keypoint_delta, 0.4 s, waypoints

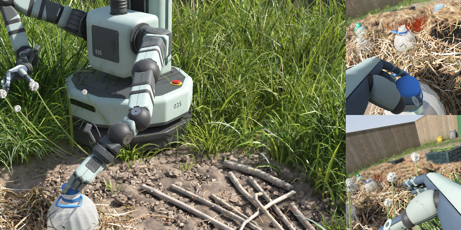R -527 695 1843, 51 33 -79, -81 -12 -57, 81, tips 13 -10 103, 18 89 104, 3 90 105, -11 90 102. L -273 806 1341, -57 81 16, 28 0 96, 28, tips 15 -12 104, 15 -68 106, 6 -38 52, -9 -37 47. Camera 1013, 1 40 92, 100 -2 0

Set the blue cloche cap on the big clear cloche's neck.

R499500500501500500501500500 L499498504496500497499500487t501503500i501497500m500501501r500501500
